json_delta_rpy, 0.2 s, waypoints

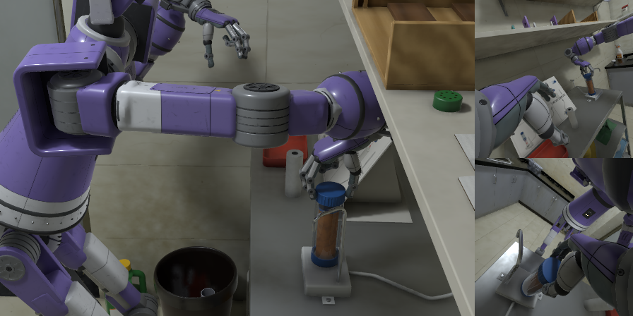R 508 -139 197, 0 -1 -100, -100 7 0, 54, tips 15 11 125, 25 80 126, 7 82 126, -10 43 55. L 305 321 295, 19 -46 -87, -80 44 -41, 81, tips 15 1 124, 24 -95 126, 6 -95 125, -10 -41 66. Base. Camera 314 -1234 890, 1 87 -49, 100 -1 0

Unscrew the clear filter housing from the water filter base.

{"right": {"position": {"x": 0.1, "y": 0.0, "z": 0.0}, "rotation": {"roll": 0.1, "pitch": -0.5, "yaw": -21.0}, "grip": 0.60, "thumb": {"thumb_x": -0.1, "thumb_y": -1.5, "thumb_z": 0.1}, "index": {"index_x": 0.0, "index_y": 2.0, "index_z": 0.0}, "middle": {"middle_x": 0.0, "middle_y": 2.0, "middle_z": 0.0}, "ring": {"ring_x": 0.0, "ring_y": -0.4, "ring_z": 0.2}}, "left": {"position": {"x": 0.2, "y": 0.1, "z": -0.1}, "thumb": {"thumb_x": 0.0, "thumb_y": 0.8, "thumb_z": 0.6}, "index": {"index_x": 0.0, "index_y": 0.4, "index_z": -0.1}, "middle": {"middle_x": 0.0, "middle_y": -0.1, "middle_z": 0.0}, "ring": {"ring_x": 0.0, "ring_y": -0.2, "ring_z": 0.1}}, "base": {"forward": -0.2, "left": 0.0, "turn_left": 0.0}}
